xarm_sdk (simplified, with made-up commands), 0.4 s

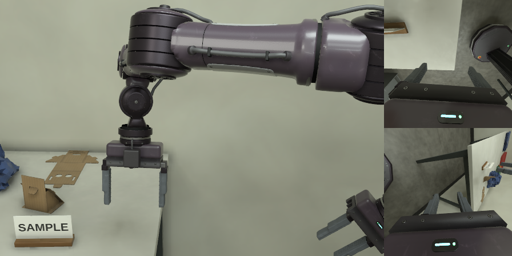R 240 87 97, 52 54 -67, 46 48 74, 45. L 499 400 153, -18 12 -98, -56 -83 0, 104. Base. Camera -350 747 660, 81 -46 -36, -49 -87 1
right.set_servo_cartesian([240.0, 87.1, 96.9, 131.9, 0.0, 136.2])
right.set_gripper_position(350)
left.set_servo_cartesian([499.2, 400.0, 152.7, 179.9, 12.8, -33.8])
left.set_gripper_position(804)
base.move(0.0, 0.0, 0.0)

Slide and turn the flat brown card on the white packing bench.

right.set_servo_cartesian([239.3, 87.2, 97.1, 131.9, 0.0, 136.2])
left.set_servo_cartesian([498.4, 399.9, 153.0, 179.9, 12.8, -33.9])
base.move(19.4, -1.0, 0.1)
